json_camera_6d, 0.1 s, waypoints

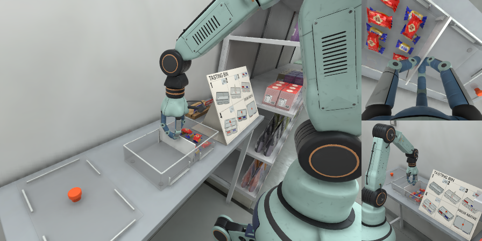R -24 52 609, -4 88 47, -65 33 -68, 0, tips 0 -11 146, 5 3 145, -5 3 145. Base. Camera 413, 8 -88 -47
{"arm": {"position": [-0.024, 0.052, 0.609], "rotation": [0.758, 0.332, -0.561, -0.651, 0.333, -0.683], "gripper": 0.000, "thumb": [0.000, -0.011, 0.146], "index": [0.005, 0.003, 0.145], "middle": [-0.005, 0.003, 0.145]}, "base": [0.000, 0.000, 0.000]}

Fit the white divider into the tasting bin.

{"arm": {"position": [-0.024, 0.059, 0.613], "rotation": [0.758, 0.334, -0.561, -0.651, 0.332, -0.683], "gripper": 0.014, "thumb": [0.000, 0.007, 0.135], "index": [-0.016, -0.009, 0.128], "middle": [0.016, -0.009, 0.128]}, "base": [0.000, -0.001, 0.000]}
